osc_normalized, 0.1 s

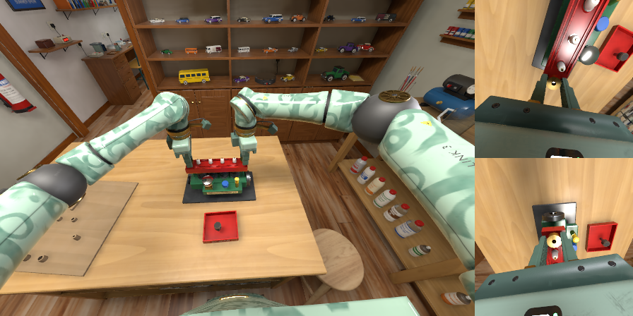R 530 -58 172, -1 0 -100, -99 -14 1, 26. L 534 143 170, 0 0 -100, -99 -14 0, 26. Base. Camera 129 -7 592, 69 -5 -72, -7 -100 0

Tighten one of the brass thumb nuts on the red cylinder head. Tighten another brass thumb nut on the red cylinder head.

[-0.003, -0.001, 0.000, -0.002, 0.001, -0.337, 1.00, 0.000, 0.000, 0.000, -0.002, 0.005, -0.339, 1.00, 0.000, 0.000, 0.000]
